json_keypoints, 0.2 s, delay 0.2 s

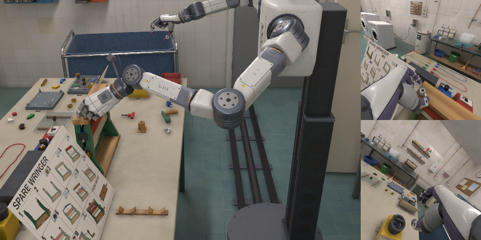R 573 -441 333, 49 -4 -87, 86 -8 50, 52, tips 15 13 124, 24 80 125, 7 80 125, -10 40 66, -22 39 59. L 747 325 277, 56 -42 -71, -60 -80 -1, 24, tips 16 -20 124, 15 -73 125, 6 -45 63, -10 -43 56, -22 -42 51. Base. Camera 348 1574 882, 6 -89 -45, -100 -5 -2
{"right": {"points": [514.1, -435.7, 437.4, 542.5, -438.0, 315.4, 604.4, -443.4, 351.0], "thumb": [15.3, 13.4, 124.3], "index": [23.8, 79.8, 125.1], "middle": [6.6, 80.3, 125.2], "ring": [-9.7, 40.2, 66.1], "little": [-21.8, 38.9, 59.2]}, "left": {"points": [679.7, 375.4, 362.3, 733.7, 307.7, 276.4, 760.1, 342.6, 276.7], "thumb": [15.9, -20.2, 124.4], "index": [15.4, -73.0, 125.0], "middle": [6.4, -44.8, 62.7], "ring": [-10.2, -42.6, 55.7], "little": [-22.0, -42.1, 50.8]}, "base": [0.0, 0.0, 0.000]}

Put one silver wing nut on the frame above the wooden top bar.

{"right": {"points": [514.5, -435.3, 437.5, 542.7, -437.7, 315.5, 604.7, -443.1, 351.0], "thumb": [15.4, 13.5, 124.3], "index": [23.8, 80.7, 125.0], "middle": [6.5, 80.8, 125.1], "ring": [-9.7, 40.3, 65.6], "little": [-21.6, 38.8, 59.3]}, "left": {"points": [700.2, 394.4, 361.3, 737.1, 317.7, 275.4, 760.1, 334.0, 275.5], "thumb": [15.4, -37.2, 120.7], "index": [17.2, -55.9, 121.0], "ring": [-10.6, -42.1, 56.2], "little": [-21.6, -42.1, 50.7]}}
